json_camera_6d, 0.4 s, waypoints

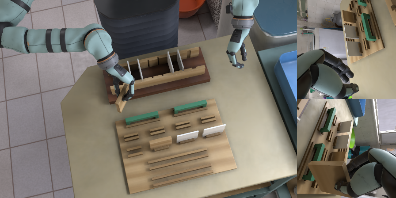R -82 -11 1178, -14 79 60, 93 31 -18, 7, tips 13 28 105, 18 48 106, 4 48 105. L 297 -121 1194, 47 62 63, 60 -74 28, 12, tips 13 -27 105, 17 -51 105, 4 -52 105. Base. Camera 1232, -5 -39 -92
{"right": {"position": [-0.082, -0.011, 1.178], "rotation": [0.330, -0.537, 0.776, 0.934, 0.307, -0.184], "gripper": 0.007, "thumb": [0.013, 0.028, 0.105], "index": [0.018, 0.048, 0.106], "middle": [0.004, 0.048, 0.105]}, "left": {"position": [0.297, -0.121, 1.194], "rotation": [-0.647, -0.250, 0.721, 0.604, -0.744, 0.284], "gripper": 0.012, "thumb": [0.013, -0.027, 0.105], "index": [0.017, -0.051, 0.105], "middle": [0.004, -0.052, 0.105]}, "base": [0.000, 0.000, 0.000]}

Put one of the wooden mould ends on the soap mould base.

{"right": {"position": [-0.101, -0.082, 1.215], "rotation": [-0.049, -0.582, 0.811, 0.995, -0.101, -0.012], "gripper": 0.000, "thumb": [0.013, 0.044, 0.099], "index": [0.017, 0.041, 0.103], "middle": [0.004, 0.042, 0.102]}, "left": {"position": [0.297, -0.121, 1.194], "rotation": [-0.646, -0.250, 0.721, 0.604, -0.745, 0.284], "gripper": 0.013, "thumb": [0.012, -0.027, 0.105], "index": [0.017, -0.051, 0.105], "middle": [0.004, -0.052, 0.105]}, "base": [0.000, 0.000, 0.000]}
